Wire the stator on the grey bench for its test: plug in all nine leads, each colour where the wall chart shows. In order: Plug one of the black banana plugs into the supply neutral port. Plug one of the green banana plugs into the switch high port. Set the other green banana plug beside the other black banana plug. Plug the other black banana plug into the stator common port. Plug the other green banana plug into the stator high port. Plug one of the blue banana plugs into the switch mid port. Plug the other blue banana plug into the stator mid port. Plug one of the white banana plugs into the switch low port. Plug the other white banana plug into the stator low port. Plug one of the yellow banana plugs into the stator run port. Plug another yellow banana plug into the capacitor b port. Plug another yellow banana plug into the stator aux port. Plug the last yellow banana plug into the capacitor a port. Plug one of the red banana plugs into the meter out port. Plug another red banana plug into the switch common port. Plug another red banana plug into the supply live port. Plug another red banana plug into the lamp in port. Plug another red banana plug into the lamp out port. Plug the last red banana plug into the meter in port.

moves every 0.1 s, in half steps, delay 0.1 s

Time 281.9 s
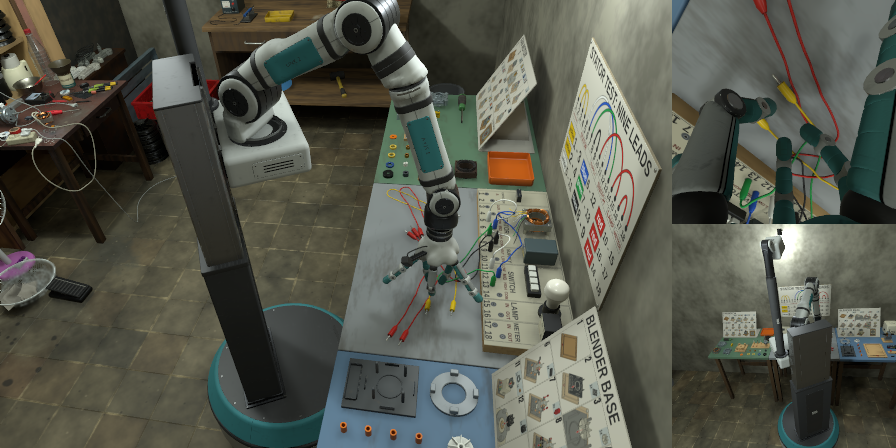C541 R540736458496599488530512595036t500474646i613464629m515521647r485521647l389464631e504581484

R492520491
hold
hold
hold
hold
hold
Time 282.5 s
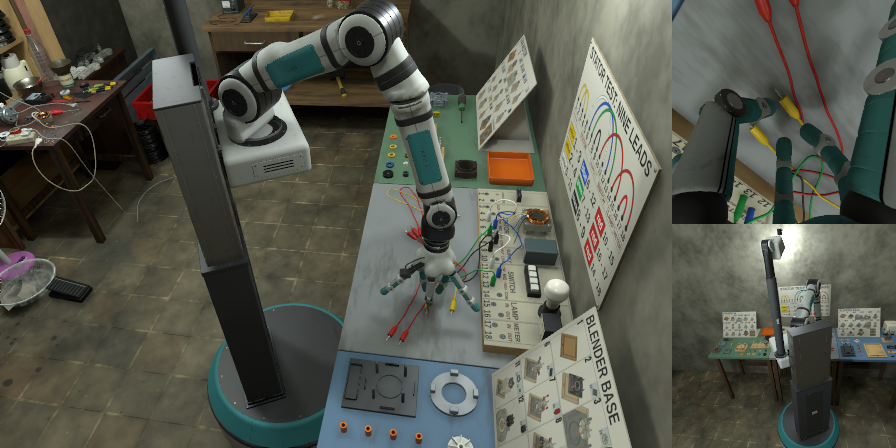C541 R538741455497599488528512595036t500474646i613464629m515521647r485521647l389464631e505584481

R498498503
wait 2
R497500500
R492514501
R487528500501498498500
R491532498500498500500
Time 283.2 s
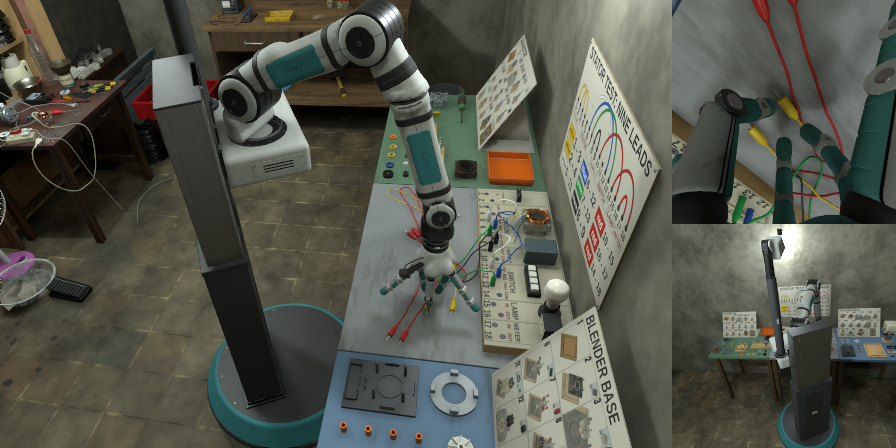C541 R538742456496599488528512595036t500474646i613464629m515521647r485521647l389464631e506585481

R496528499
R498522503
R498516506t500501500m499498500r502498500l498499498
R499508504t500505500m497496500r503495500
R498506503r503496500
